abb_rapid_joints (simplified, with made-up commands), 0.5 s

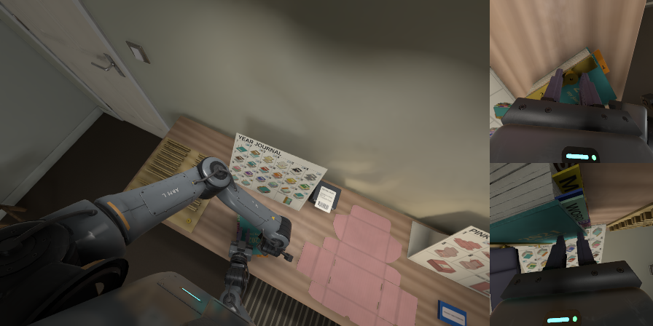R joints -21 8 -64 77 46 -4 11, 226 38 79, 79 25 -56, -30 95 0, 23. L joints 52 -6 -117 76 -59 -32 -115, 233 -67 84, 0 0 -100, -95 31 0, 34. Torso joints 754. Base. Head 29 68. Camera 210 27 982, 33 18 -93, 48 -88 0
T_ROB_R: MoveAbsJ [-20.6,7.6,-64.4,77.1,46.4,-3.8,10.8], v10, fine, tool0;
T_ROB_R: g_MoveTo 23.5;
T_ROB_L: MoveAbsJ [51.6,-5.7,-116.8,76.5,-59.4,-32.0,-115.1], v10, fine, tool0;
T_ROB_L: g_MoveTo 33.7;
Set_torso [754.5];
Set_base [0.0,0.0,0.0];
Set_head [28.6,68.2];

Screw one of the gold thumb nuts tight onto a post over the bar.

T_ROB_R: MoveAbsJ [-20.4,7.6,-64.1,76.3,45.7,-4.4,11.5], v20, fine, tool0;
T_ROB_L: MoveAbsJ [38.5,0.2,-97.8,74.7,-65.0,-46.9,-63.5], v200, fine, tool0;
